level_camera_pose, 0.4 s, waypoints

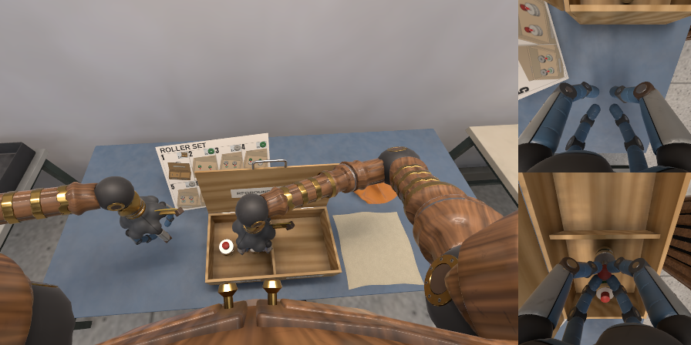R -14 800 205, 1 100 0, -66 0 -75, 19, tips 0 -20 178, 20 0 178, -1 19 178, -20 -1 178. L -339 766 233, 1 100 0, 75 -1 -66, 33, tips 0 27 179, 27 0 179, 0 -26 178, -27 0 179. Base. Camera 924, 0 86 52, 100 0 0
R497700301501600500434500425019t500500500i500500500m500500500r500500500 L415691308501600500575499434033t500500500i500500500m500500500r500500500 B500500500

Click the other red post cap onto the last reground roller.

R496702301501600499434500425005t500517490i476500486m500476486r523498486 L415691308500600500575500434033m500499499
